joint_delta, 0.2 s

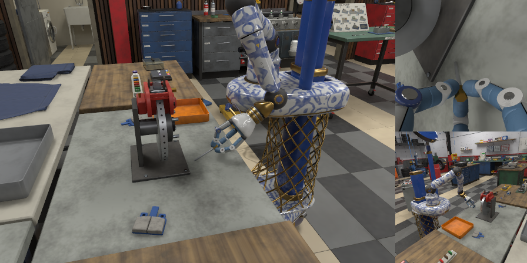R joints -42 56 33 122 -111 74 -18, 375 348 827, 80 0 -61, -61 3 -79, 7, tips 0 -11 146, 8 6 146, -11 6 146. Torso joints 539. Base. Camera 631 1157 1318, -20 -87 -46, -97 23 -1

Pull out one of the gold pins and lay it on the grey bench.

R488521494495493507517493t500512493i484492490m515489490
